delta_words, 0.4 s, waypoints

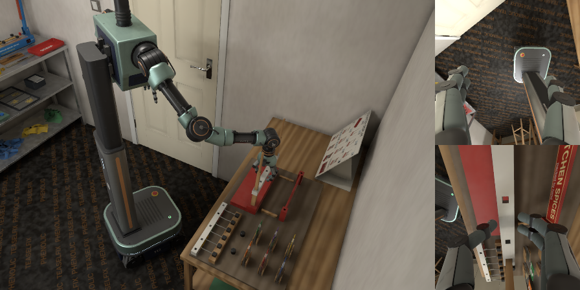R 281 1159 1104, 2 100 0, 89 -2 -46, 35, tips 0 -26 145, 12 26 146, -12 25 146. L -348 1143 1740, -2 100 4, 50 4 -87, 126, tips 0 75 145, 12 -74 147, -12 -74 147. Base. Camera 1329, 3 66 75, 100 -5 0

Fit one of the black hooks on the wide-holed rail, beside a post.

R left 13 up 36 away 1 tipnear 1 ccw 13 close 1t500500500i500499500m500500500 L right 0 B500500500
